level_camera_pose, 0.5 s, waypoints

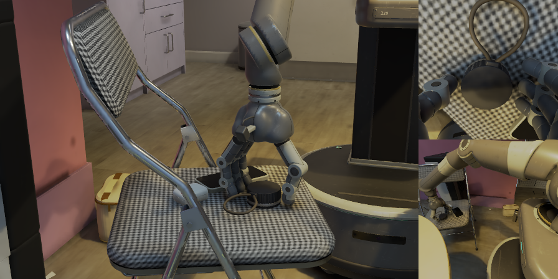R 97 435 1023, 0 100 0, -84 0 55, 83, tips 0 -54 176, 30 52 178, 0 52 178, -30 52 178. Camera 916, -1 31 95, 100 2 0
R524609506500600500416500555083t500500500i500500500m500500500r500500500

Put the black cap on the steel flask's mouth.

R524609506500600500416500555073t500505500i500495500m500495500r500495500
